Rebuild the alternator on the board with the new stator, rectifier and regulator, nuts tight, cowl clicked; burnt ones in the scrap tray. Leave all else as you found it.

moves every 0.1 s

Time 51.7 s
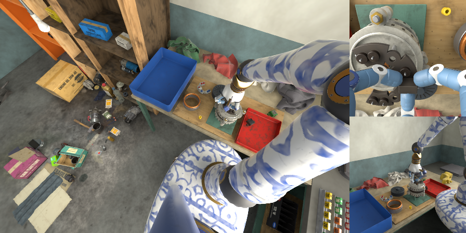C566 R569652338505599509447495585016t500484632i515509632m487507630e563534273

Rt500508494i489494492m508496495
Rt500509494i488493491m509495494
R504494498
R512485496
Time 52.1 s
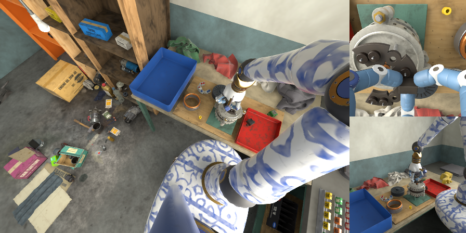C566 R571650337505599509447495585015t500484632i514509632m487507630e563534272

R525485491500499500500
R541495487499498500500
R551506483499496500500
R555513482499495500500
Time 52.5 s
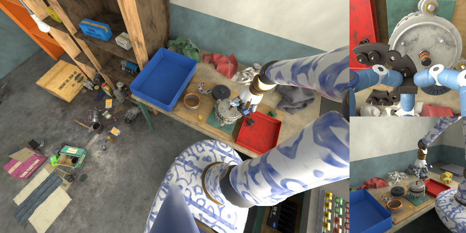C566 R588650332504600509444495583015t500484632i514509632m487507630e566533268

R556516481499495500500
R556518481499496500500
R556519482499496500500
R555521482499495500500
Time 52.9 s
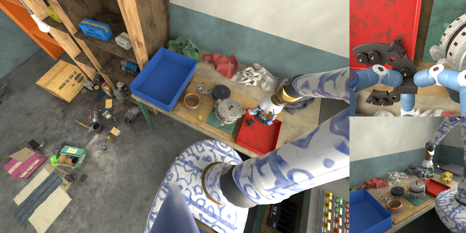C566 R612658324503600508438496579015t500484632i514509632m487507630e578537270

R552526483499495499500
R548533484499495499500i488492491m509496495e541522505
R538540488499496499500
R527545491499496500500
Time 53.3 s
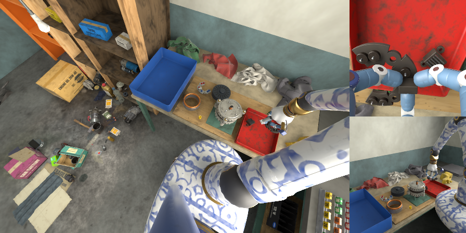C566 R630673318502600506433497574015t500484632i514509632m487507630e595546273

R516544495
R508538498500498499500
R503530500
R500522501
